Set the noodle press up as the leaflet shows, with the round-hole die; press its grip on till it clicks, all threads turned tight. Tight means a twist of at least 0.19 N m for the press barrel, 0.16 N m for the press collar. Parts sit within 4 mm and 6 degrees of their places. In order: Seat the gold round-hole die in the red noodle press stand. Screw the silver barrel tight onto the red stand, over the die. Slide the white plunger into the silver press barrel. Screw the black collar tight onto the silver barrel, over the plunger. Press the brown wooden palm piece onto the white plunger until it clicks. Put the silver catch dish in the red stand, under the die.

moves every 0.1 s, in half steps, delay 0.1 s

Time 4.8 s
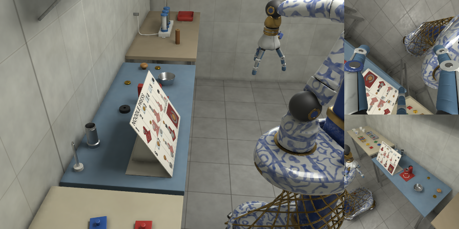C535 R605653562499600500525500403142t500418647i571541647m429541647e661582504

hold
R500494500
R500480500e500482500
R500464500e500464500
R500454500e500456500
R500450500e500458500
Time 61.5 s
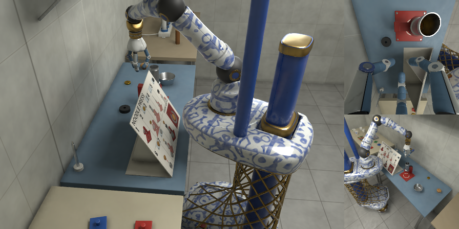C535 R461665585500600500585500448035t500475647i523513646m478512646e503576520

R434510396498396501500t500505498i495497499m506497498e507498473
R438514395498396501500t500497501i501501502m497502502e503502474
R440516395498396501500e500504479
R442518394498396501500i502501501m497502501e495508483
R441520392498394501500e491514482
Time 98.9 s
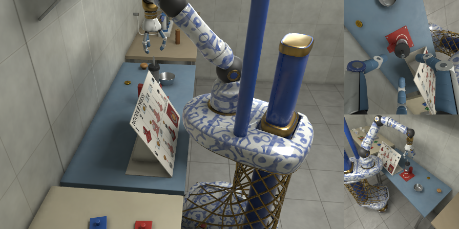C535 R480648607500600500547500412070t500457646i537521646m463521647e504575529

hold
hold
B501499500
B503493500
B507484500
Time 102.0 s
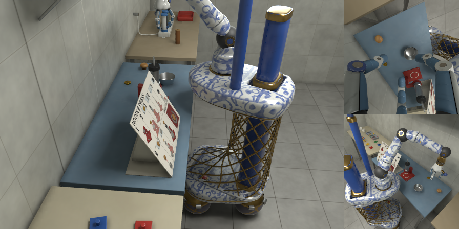C535 R489650693500600500557500418065t500459646i535520646m466520646e514575616

R465570521501390502500
R460580525501386502500
R460586527501384502500i501501500
R460588527499384502500
R461588529501384502500
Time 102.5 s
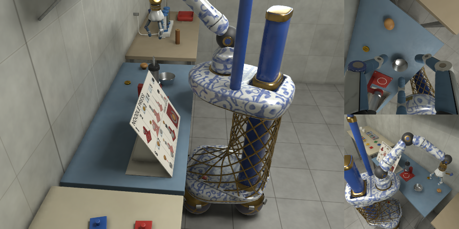C535 R480669699500600500600500504067t500458646i536521646m464520646e510580628

R461588529501384502500e478550553
R461588529501384502500
R461590529501382502500
R461586531499386502500
R461584531499386502500
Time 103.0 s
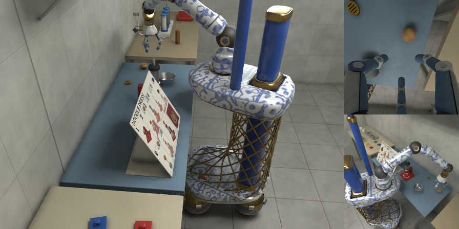C535 R469693707501600500542500591068t500458646i536521646m464520646e505594644

R463576528499386504500
R469564522501394504500
R479546515501420502500
R488530508501448502500
R497512503501476502500
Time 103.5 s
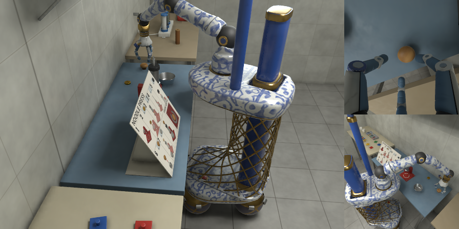C535 R460712713501600500449501586068t500458646i536521646m464520646e504611657

R500502500
hold
R498500501500500500500
hold
hold
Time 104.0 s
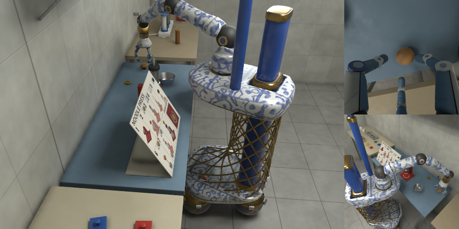C535 R460713714500600500440500580068t500458646i536521646m464520646e505612658

R492508494
R482520489
R485534492
R495540497
R500532500
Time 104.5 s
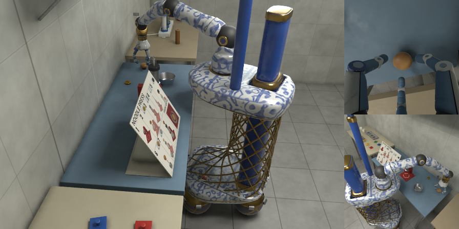C535 R457717713500600500440500580068t500458646i536521646m464520646e503616658

R500518500
R502508499
hold
R500500500
Rt500502500i498499500m502499500
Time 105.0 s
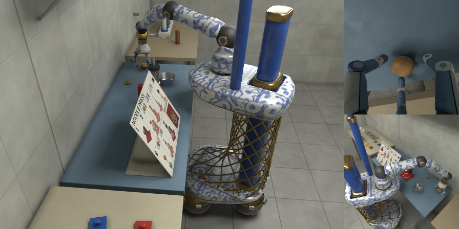C535 R457722712500600500440500580067t500458646i536521646m464520646e503619659

Rt500505500i496497500m504498500
Rm504498500
Rt500505500i496498500m504498500
Rt500505500i496498500m504498500
Rt500505500i496498500m504498500
Rt500504500i496498500m504498500
